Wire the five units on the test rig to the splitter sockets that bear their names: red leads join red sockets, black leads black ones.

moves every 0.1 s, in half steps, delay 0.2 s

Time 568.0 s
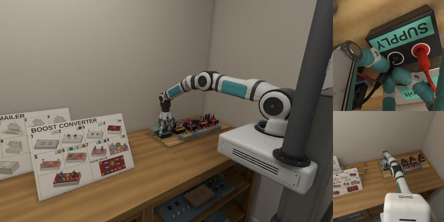C517 R506630566508599512426498567009t500488633i606466636m508510632r493511634l397467638e557528483

R494500491501500503500
R492502490502500504500
R492504490502500504500
R493504493502500504500
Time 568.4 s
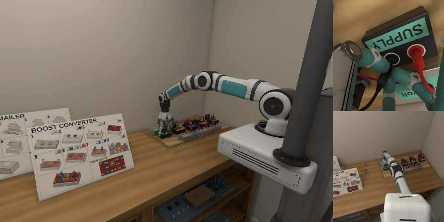C517 R505630565507599512426497567009t500489633i606466636m507509632r493511633l397467638e557527483

R496500495
R498498496502500501500
hold
R501500498
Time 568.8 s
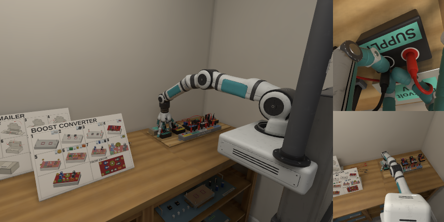C517 R503631564506599513426495567009t500488633i606466636m507509632r493511634l396467637e556525482

hold
Rt500504497m499499499r502495497
R504500501t500508494m497496496r504492494
Rt500512490i499500501m494493493r507489490l499499499
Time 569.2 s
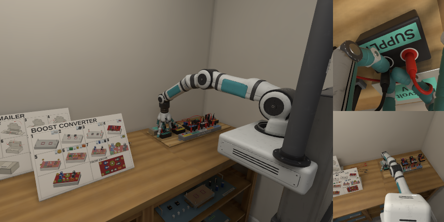C517 R503631564506599514426495567009t500488633i606466636m507509632r493511634l396467637e556525482

R504502501t500513489i497501502m494493493r508488489l501500500
R503504499t500513489i496501503l502500501
R503506499i496501503l502501501
R501508498i495502503l501500500
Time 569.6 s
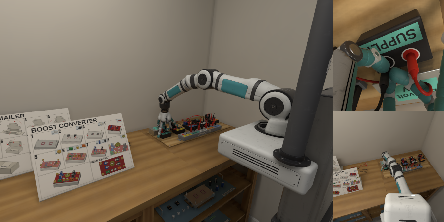C517 R503631564506599514426495567007t500489633i603466637m506507629r493512633l398467639e556525482

R501508498i497501502
R503506499
R503506499i496501502l499499499
hold
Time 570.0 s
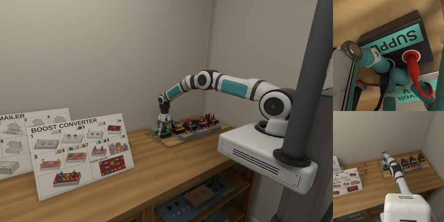C517 R503632564506599514426495567007t500489633i599468640m506507629r493512633l402468641e556526482

hold
Ri496501502
hold
Ri496501502
R503500499
Rt500512490i499500500m495495495r506488490l496498497
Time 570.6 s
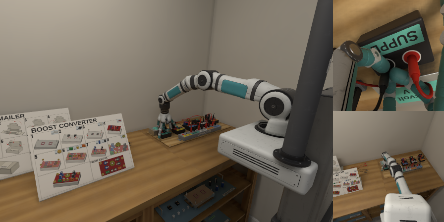C517 R503632564506599514426495567006t500489633i593470644m506507629r494512633l402468641e556527482

Rt500505494i509498495m499500498r503494494l493497495
Rt500497498i516495489m503506502r498500498l487496490
Rt500493500i517495488m505508503r496503499l490497492
Rt500492501i512496491m505509504r495504500l494498495
Ri508497494m505508504r496504501l496499496
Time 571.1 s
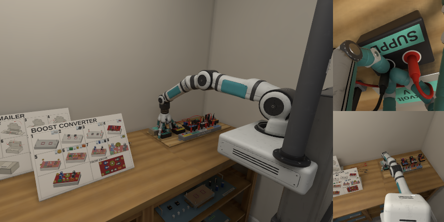C517 R503632564506599514426495567007t500488631i598468640m506507629r493512632l397466637e556526482

Rt500498501r498502501l496499496
Ri503499497
R503490499t500501500i501500499l498499498
R506474502i501500499
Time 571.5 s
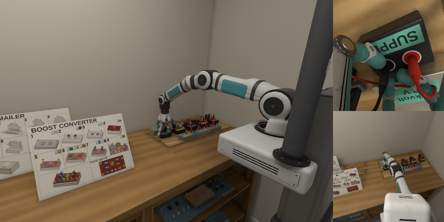C517 R503632564506599514426495567023t500481633i612464630m512516633r489516632l392465633e556526482

R509464501i503499497r501499500
R507464500m499499500l496499496
R506472499m499498499
R503486499
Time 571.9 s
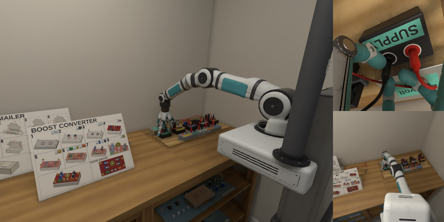C517 R504628565505599514426495567024t500481633i611464631m512518634r489516633l392465634e557523482

Rm499498499l495498495
hold
hold
Rl498499498
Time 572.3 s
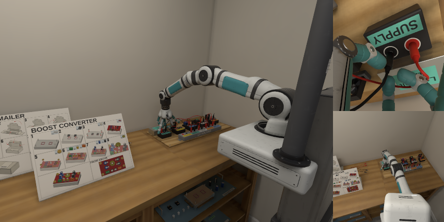C517 R504625565506599514426495567022t500481633i612464630m512516633r489515633l392465634e557521482

R504498501l498499498
R505498503
R507500504t500503500i501500499m498497500r502497500l496499496
Rt500505500m497496500r503496500
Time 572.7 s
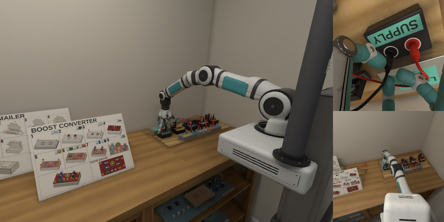C517 R504625565506599514426495567021t500481633i612464630m511515633r489515633l391464633e557521482

R504498501t500505500m497496500r503496500
Rt500505500m497496500r503496500
Rt500505500m497496500r503496500
Rt500505500m497496500r503496500
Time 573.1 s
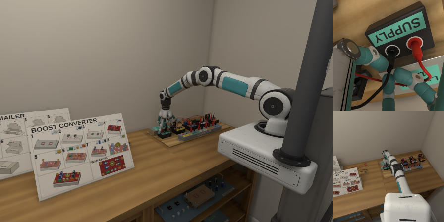C517 R505625566506599514426495567012t500486633i611464631m508512633r492511633l391464633e557521482

Rt500505500m497495499r503495499
Rt500500499m499499499r504495501
Rr505495501
Rt500504497m497496496r502498497
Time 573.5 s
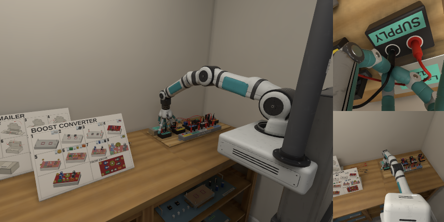C517 R505625566505599514426495567005t500490634i610464631m507510635r494507634l391464633e557521482

Rt500507496i500500499m496495496r502498495l498500498
Ri499500501r502498494l500501500
R502500497t500507496i498500502m496494496l501500500
R499502494t500507495i499500501m495493495r504497496
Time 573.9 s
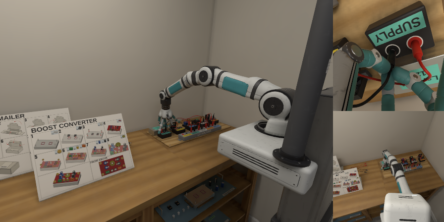C517 R505625566506599514426495567003t500490633i609465633m507510634r495505633l392465633e557521482

R497506493i499501501m495492494l499500499
R501512496t500508495i498501501r504496496l498500499
R502518497
R504522498t500509494i498501502m494491493r505495495l498500499
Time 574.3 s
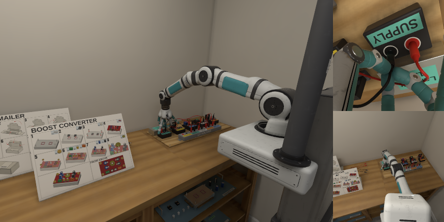C517 R504625565505599514426495567003t500491633i608465634m507510634r495505632l396466637e557521482

R504530498i494502504
R502532497t500509493m494490492r505494494l501500501
R503534495t500510493i498500501r506494494
hold
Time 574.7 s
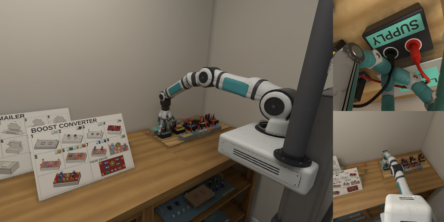C517 R504627565505599514426494567003t500491632i604467637m506510634r495505632l395466637e557523482

Rt500511493i505498496m493489492r506493494l501500501
hold
Rt500512492i504499497m492488492r507492493l502501502
R503526495
R502512497t500513491i503499498m492487491r508491492l501501501
R502502497t500511492i504499497m493488492r507493493
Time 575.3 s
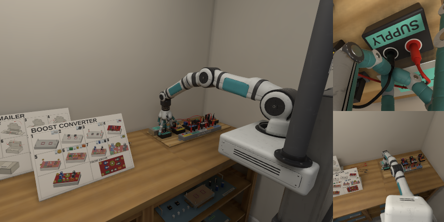C517 R504627565505599514426494567004t500491631i598468641m507511633r495506632l398466638e557523482

R499500497t500503496m497494495r502499496l496499497
R498498499t500493499i508497493m503502498r496507499l495498496
R499492497t500489500i515495488m505506499r494511500l490497491
R501484498t500497501m501501500r498505502
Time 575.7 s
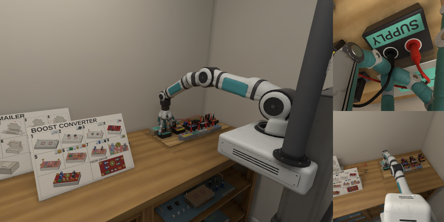C517 R504627565505599513426495567003t500490632i599468640m506510633r495505631l397467638e557523482

R503480499t500498501m502502501r498504502l493498494
R504476498t500497501i504499496m502503501r498503501l493498494
R503462499t500492500i502499498m505507500r495506500
R503450499t500490500m506509500r494509500l497499497
